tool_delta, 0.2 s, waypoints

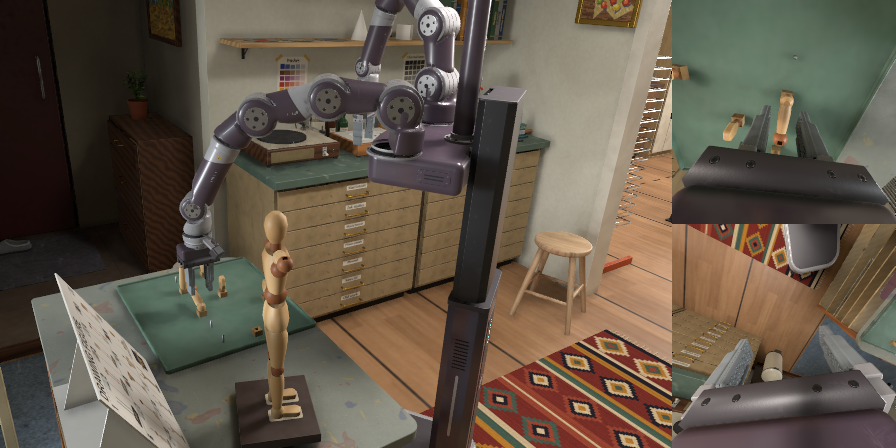R 108 440 1789, 0 100 0, -39 0 -92, 94. L -318 715 1257, 0 100 0, -83 0 -55, 37. Base. Camera 799, 2 39 92, 100 -4 0

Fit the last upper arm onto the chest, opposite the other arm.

R500500500 L500503518500504499500 B500500500
